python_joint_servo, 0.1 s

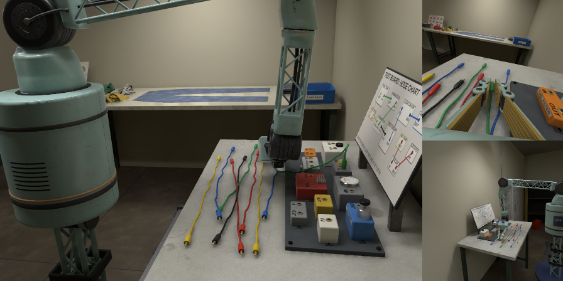R joints 81 77 109 93 65 -7, 428 -587 12, 90 13 -42, 14 -99 0, 12. Torso joints 348. Base. Camera -886 -612 501, 93 18 -31, 17 -98 -5
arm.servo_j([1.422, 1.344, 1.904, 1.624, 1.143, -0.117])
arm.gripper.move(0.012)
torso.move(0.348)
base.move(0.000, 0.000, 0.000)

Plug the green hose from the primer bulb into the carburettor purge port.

arm.servo_j([1.422, 1.338, 1.909, 1.624, 1.140, -0.115])
arm.gripper.move(0.007)
